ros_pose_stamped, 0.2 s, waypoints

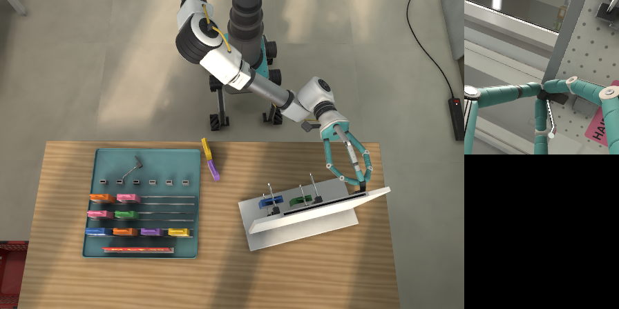R 836 166 316, 95 15 27, 23 23 -95, 8, tips 0 -7 198, 9 4 199, -12 6 199. Base. Camera 997 -165 1139, -30 3 -95, 10 99 0
pose: {position: {x: 0.8361, y: 0.1662, z: 0.3162}, orientation: {x: -0.420, y: 0.436, z: -0.455, w: 0.653}}
gripper: {position: 0.0080}
thumb: {thumb_x: 0.0000, thumb_y: -0.0074, thumb_z: 0.1978}
index: {index_x: 0.0092, index_y: 0.0044, index_z: 0.1985}
middle: {middle_x: -0.0121, middle_y: 0.0061, middle_z: 0.1987}
base: {forward: 0.0000, left: 0.0000, turn_left: 0.000}

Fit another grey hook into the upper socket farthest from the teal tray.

pose: {position: {x: 0.8379, y: 0.1640, z: 0.3082}, orientation: {x: -0.430, y: 0.437, z: -0.445, w: 0.652}}
gripper: {position: 0.0000}
thumb: {thumb_x: 0.0000, thumb_y: -0.0043, thumb_z: 0.1968}
index: {index_x: -0.0108, index_y: 0.0015, index_z: 0.1917}
middle: {middle_x: 0.0077, middle_y: 0.0008, middle_z: 0.1917}
base: {forward: -0.0002, left: -0.0006, turn_left: 0.000}
